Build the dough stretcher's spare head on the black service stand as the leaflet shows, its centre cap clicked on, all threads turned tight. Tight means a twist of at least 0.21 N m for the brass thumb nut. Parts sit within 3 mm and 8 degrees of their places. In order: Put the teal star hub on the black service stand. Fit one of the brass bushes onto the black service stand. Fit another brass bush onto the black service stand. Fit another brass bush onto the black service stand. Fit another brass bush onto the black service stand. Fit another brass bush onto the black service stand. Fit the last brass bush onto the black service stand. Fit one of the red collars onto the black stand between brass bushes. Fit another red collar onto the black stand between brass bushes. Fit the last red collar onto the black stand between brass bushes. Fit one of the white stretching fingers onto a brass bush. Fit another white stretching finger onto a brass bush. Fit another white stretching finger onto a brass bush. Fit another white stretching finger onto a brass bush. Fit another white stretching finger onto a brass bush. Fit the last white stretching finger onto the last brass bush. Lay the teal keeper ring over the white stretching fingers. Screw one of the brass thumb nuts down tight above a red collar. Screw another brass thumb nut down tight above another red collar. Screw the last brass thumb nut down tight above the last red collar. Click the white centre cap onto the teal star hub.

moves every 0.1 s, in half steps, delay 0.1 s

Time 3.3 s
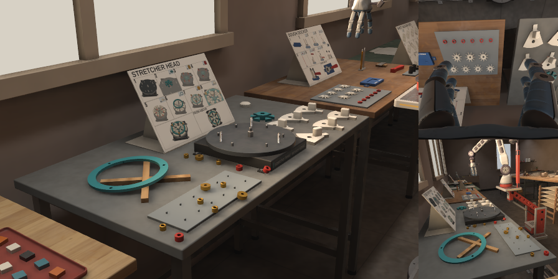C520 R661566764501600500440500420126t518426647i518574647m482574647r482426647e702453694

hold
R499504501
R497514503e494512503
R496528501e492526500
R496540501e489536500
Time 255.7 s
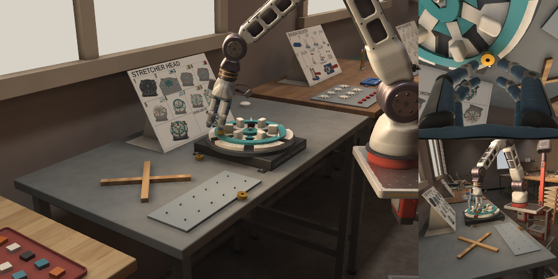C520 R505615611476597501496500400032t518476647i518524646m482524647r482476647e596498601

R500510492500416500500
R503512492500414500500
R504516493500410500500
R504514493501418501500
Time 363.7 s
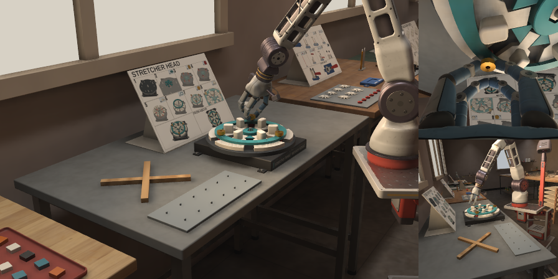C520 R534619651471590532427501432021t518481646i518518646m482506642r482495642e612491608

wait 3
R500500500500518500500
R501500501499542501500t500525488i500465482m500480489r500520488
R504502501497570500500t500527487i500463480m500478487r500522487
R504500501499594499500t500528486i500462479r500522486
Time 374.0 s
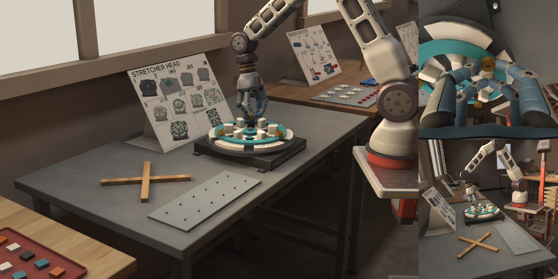C520 R539619645514597479584500554022t518482647i518519646m482506642r482494642e597501622

Rt500512496i500484495m500498499r500502499
R500500500500500500500i500486495m500499500r500501499
Rt501511496m500499500r500501500
Ri499487496m500500501r500501500
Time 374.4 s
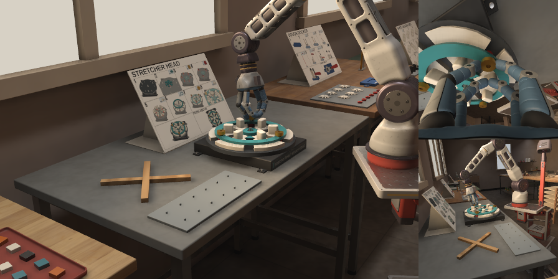C520 R539619645513597479586500551022t518482647i518520646m482507643r482493643e597501622

Rt500506498i500492498m500499500r500501500
Rt499501500i500498500m500500499r500500499
Rt499500500i500500499m500500499
Rt500499500i500501500m500501500r500499500
Rm500501500r500499500
Rt500499500i500501500m500502500r500498500
Rt500496499i500504499m500504500r500496500
Rt500495499i500505499m500511502r500489502
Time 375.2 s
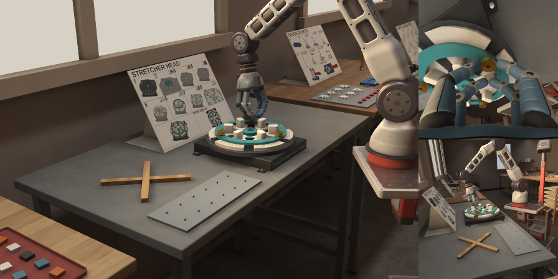C520 R539620645513597479586500552027t518479647i518522647m482509643r482491642e597501622

Rt500497500i500503500m500512503r500488503
Rm500510503r500490503
R501498501500492500500i500499500m500506502r500494502
R501492501500474500500i500498500m500504501r500496501
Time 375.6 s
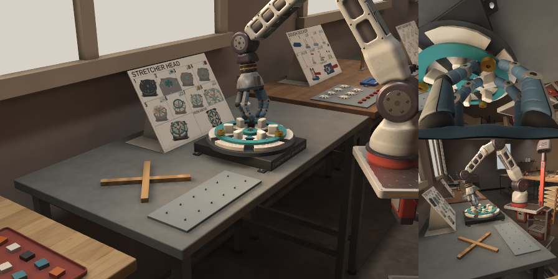C520 R539620645513597479585500552035t518475647i518526646m482521646r482479646e597501622

R503486503500452500500t501501500
R506482506500424500500
R507482507501404501500
R504486510501396501500
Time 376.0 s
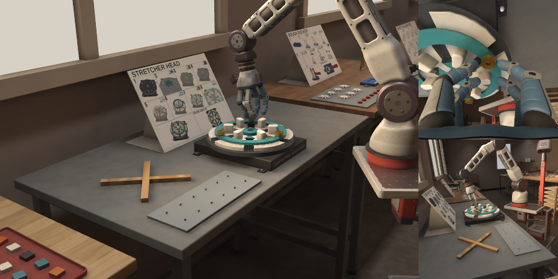C520 R540616647520597486554500584032t519476647i518524646m482524646r482476646e597500619

R503492511501396499500
R500498511501396499500
R498500510501396501500
R496500510501396501500
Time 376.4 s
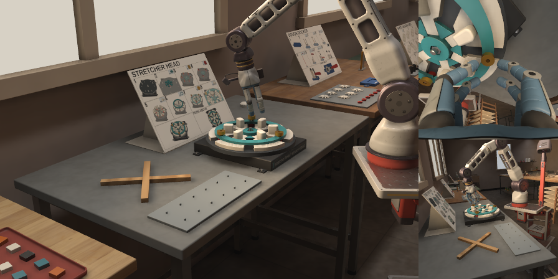C520 R540615650524597505478500597032t519476647i518524646m482524646r482476646e598499615

R494500508501396501500
R493500507500396500500
R491500506500396500500
R490500504501396501500
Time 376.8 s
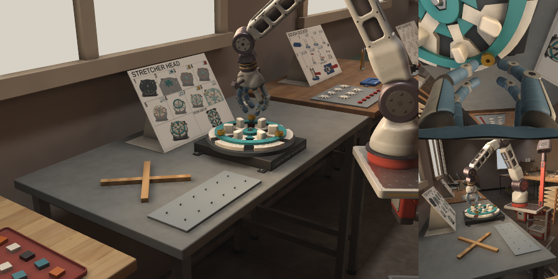C520 R539615652515597519420500561032t519476647i518524646m482524646r482476646e601497612

R490500504501396501500
R490498501501396501500
R490500498501398501500
R492500497501406501500
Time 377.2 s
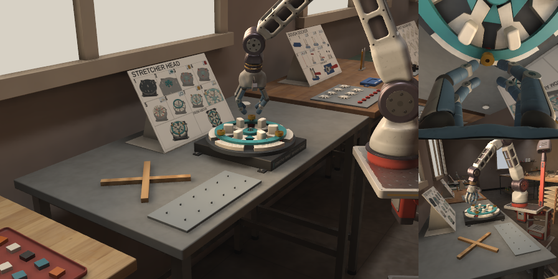C520 R536615652494597523403500476032t519476647i518524646m482524646r482476646e608493610

R492500497501412499500
R493498493501416499500
R494500494500420500500
R497502494501422501500
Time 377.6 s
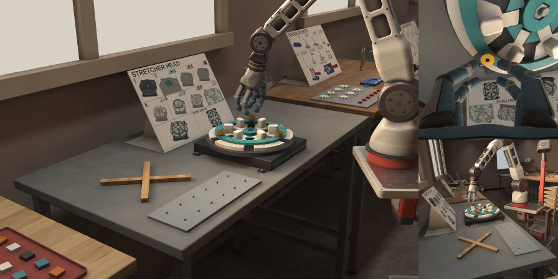C520 R533615651481597515438500422032t519476647i518524646m482524646r482476646e611492611

R496506493501422501500
R497508491500422500500
R499512493500420500500
R500514492500416500500
